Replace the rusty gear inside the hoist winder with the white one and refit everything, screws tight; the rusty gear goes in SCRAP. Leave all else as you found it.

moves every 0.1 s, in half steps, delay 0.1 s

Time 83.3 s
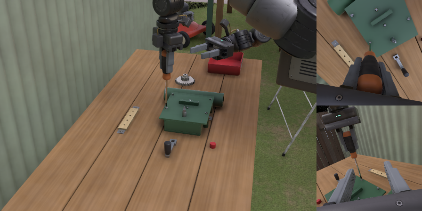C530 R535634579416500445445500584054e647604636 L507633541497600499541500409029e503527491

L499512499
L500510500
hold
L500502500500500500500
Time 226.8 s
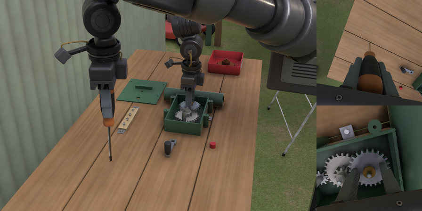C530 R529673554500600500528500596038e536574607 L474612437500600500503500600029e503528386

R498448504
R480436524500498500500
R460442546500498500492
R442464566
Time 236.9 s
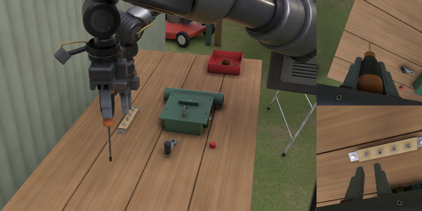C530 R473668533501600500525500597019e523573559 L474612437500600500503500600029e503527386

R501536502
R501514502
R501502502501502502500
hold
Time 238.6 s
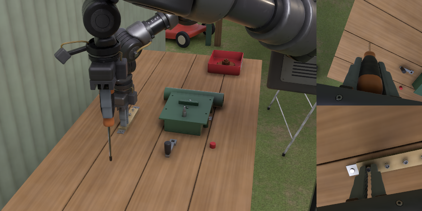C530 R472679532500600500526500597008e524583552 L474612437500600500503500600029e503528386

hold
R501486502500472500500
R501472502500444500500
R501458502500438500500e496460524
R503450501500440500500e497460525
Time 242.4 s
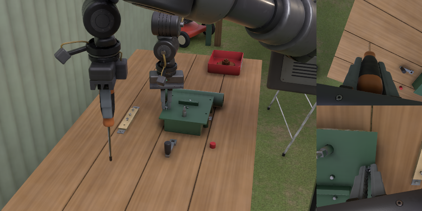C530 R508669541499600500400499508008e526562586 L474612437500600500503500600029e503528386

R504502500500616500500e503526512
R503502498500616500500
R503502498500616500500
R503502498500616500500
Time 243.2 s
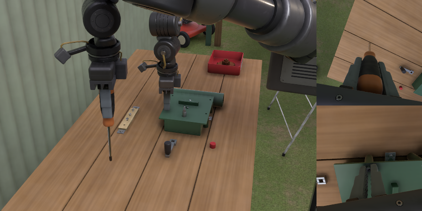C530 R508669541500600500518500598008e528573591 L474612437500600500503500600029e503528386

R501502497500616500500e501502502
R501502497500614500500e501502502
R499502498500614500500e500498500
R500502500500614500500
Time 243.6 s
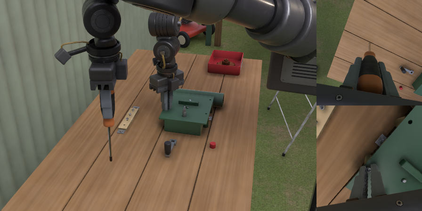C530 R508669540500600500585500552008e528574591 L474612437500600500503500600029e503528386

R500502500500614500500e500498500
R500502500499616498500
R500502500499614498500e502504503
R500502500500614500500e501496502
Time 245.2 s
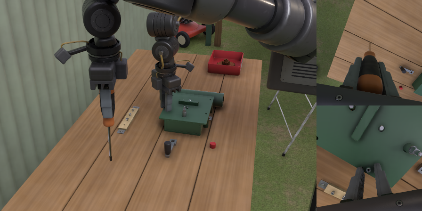C530 R507669541500600500554500416020e529576591 L474612437500600500503500600029e503528386

R493464500500432500500e494454494
R483462499500430500500e494452490
R460470499500424500500
R436480499500416500500
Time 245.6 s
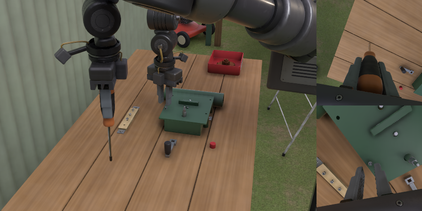C530 R506663540500600500585500448020e528568590 L474612437500600500503500600029e503528386

R425492500500410500500
R418496501498408501500
R418502501498408501500e488484442
R425508500501408502500e487488433
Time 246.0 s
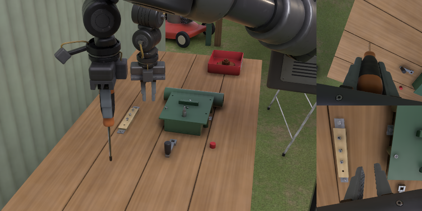C530 R491660540501600500600499509020e525562582 L474612437500600500503500600029e503527386

R435518498501408502500e488506435
R445530499499408503500e493534450
R467552499498410501500e499562468
R485568502500414500500e503572475
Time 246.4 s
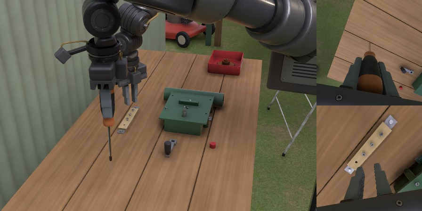C530 R476663540500600500573500569020e523564569 L474612437500600500503500600029e503527386

R497564502501430502500e500560481
R500546500501450502500e504542488
R503524501501474502500e502524496
R502508499500490500500
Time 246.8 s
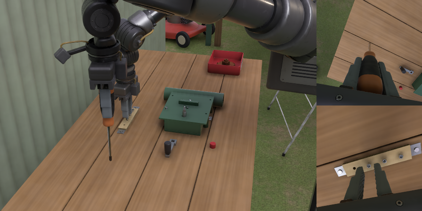C530 R474676540500600500529500596020e523576564 L474612437500600500503500600029e503528386

R500500500
hold
hold
hold
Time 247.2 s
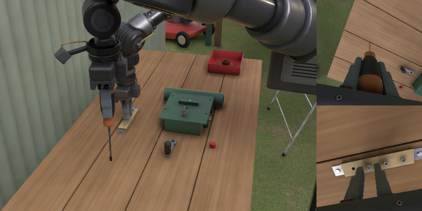C530 R474677540500600500525500597020e523578564 L474612437500600500503500600029e503528386

R501504502
R503510501
R503512501
R500508500
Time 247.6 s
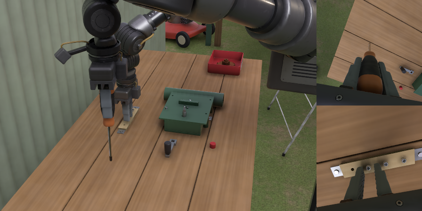C530 R475678540500600500525500597020e523578564 L474612437500600500503500600029e503528386

hold
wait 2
R500500500500500500480
hold
hold
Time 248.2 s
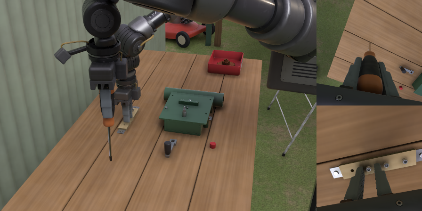C530 R474679540500600500525500597020e524579563 L474612437500600500503500600029e503528386

R501500502
hold
hold
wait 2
R500486500500476500500e500492507
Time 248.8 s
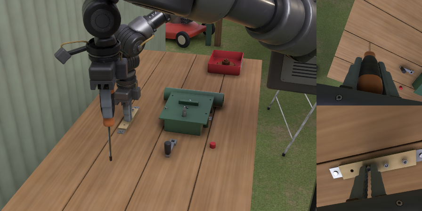C530 R474679540500600500525500597008e524579563 L474612437500600500503500600029e503528386

R500470500500454500500e498476513
R500454500500446500500
R504442502500446500500
R511430507500434500500
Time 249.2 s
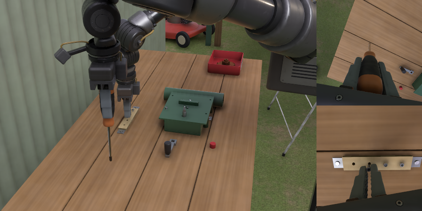C530 R474674540500600500499500600008e523575565 L474612437500600500503500600029e504528386

R523424514500420500500
R546442528499414498500
R568464545499412498500
R583482555499412498500e524452589
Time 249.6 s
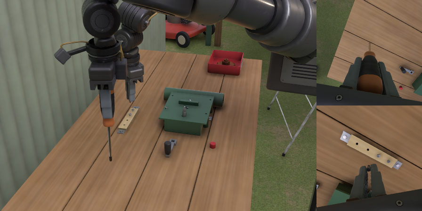C530 R479660543499600500447499585008e524558574 L474612437500600501503499600029e503528386

R587492557499414498500e527466586
R587500557499416498500e529474578
R587504557499416498500e532488579
R582510553500414500500e533508581
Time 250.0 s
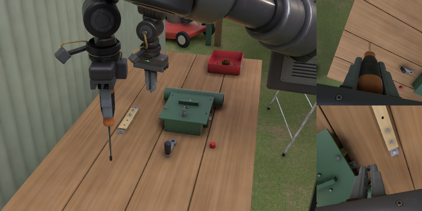C530 R497657555500600500407500536008e529549592 L474612438500600500503500600029e503528386

R577520549500416500500e531518570
R554528535502432499500e522528550
R529528520502450499500e512538530
R511518507502472499500e505528516
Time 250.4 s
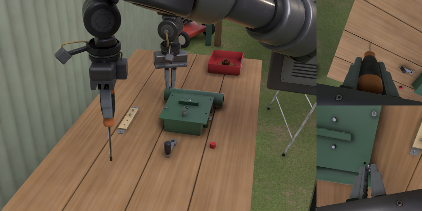C530 R512661565500600500402499479008e536552606 L474612438500600500503500600029e503528386

hold
R499500498
hold
R500502500
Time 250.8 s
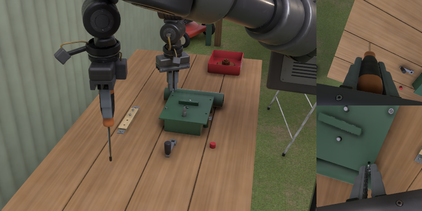C530 R514663566500600501406500467008e536556608 L474612437500600500503500600029e503528386

R500508500
R500514500
R500518500
R500516500
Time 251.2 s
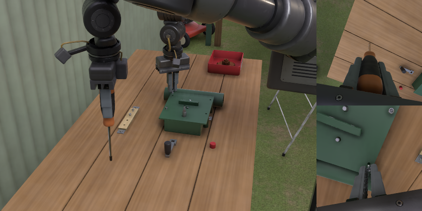C530 R514664566500600501405500467008e536557608 L474612437500600500503500600029e503528386

R500510500498500501500
hold
hold
hold
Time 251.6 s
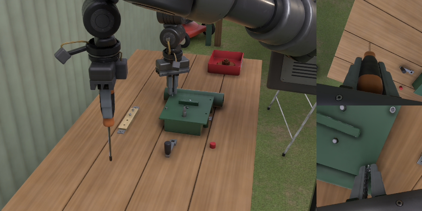C530 R513667566500600500405500467008e536559608 L474612437500600500503500600029e503528386

R501502502
R501506502
R500508500
R500508500500508500500
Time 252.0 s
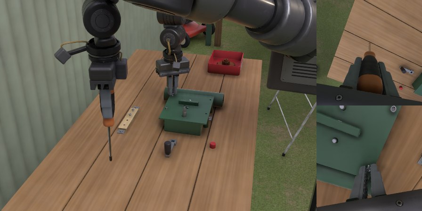C530 R514668566500600500405500467008e536560608 L474612437500600500503500600029e503528386

R503506501500546500500
R503502501500588500500
R503502501500610500500
R502502499500616500500e504520510
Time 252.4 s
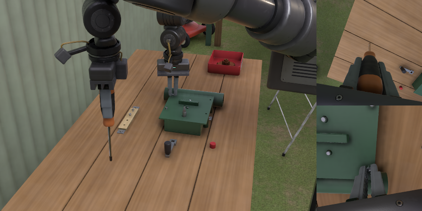C530 R514669566500600500400500509008e537562610 L474612437500600500503500600029e503528386

R503502498500616500500
R503502498500614500500
R502502496500616500500
R502502496500616500500
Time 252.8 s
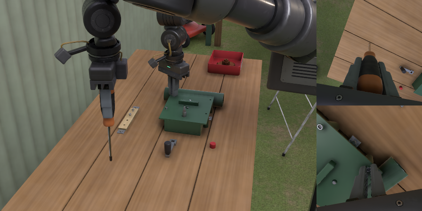C530 R515669565500600500440500580008e538567612 L474612437500600500503500600029e503528386

R501502497500614500500e505520504
R501502497500616500500
R500502496500614500500
R500502496500614500500e501516502
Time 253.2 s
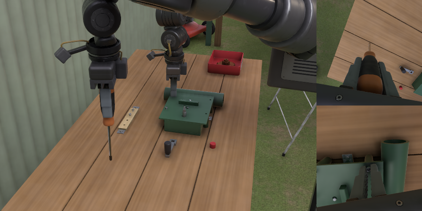C530 R515669565500600500520500598008e539571613 L474612437500600500503500600029e503527386

R498502497498614501500
R498502497500614500500e500510500
R498502497500614500500e497498495
R496502498500614500500
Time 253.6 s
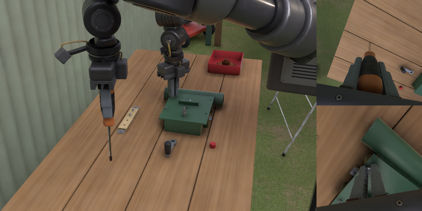C530 R514669564500600500586500551008e539574613 L474612437500600500503500600029e504528386

R496502498500614500500e499504498
R496502498498614501500e499496498
R497502499498614501500
R496502500500614500500e505512504
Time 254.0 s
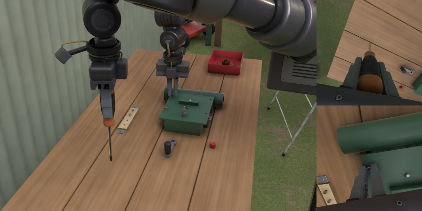C530 R514669564500600500595500470008e539574612 L474611437500600500503500600029e503528386

R496502500500614500500e496494498
R497502502500606500500
R498502501500566500500
R497502499498526501500
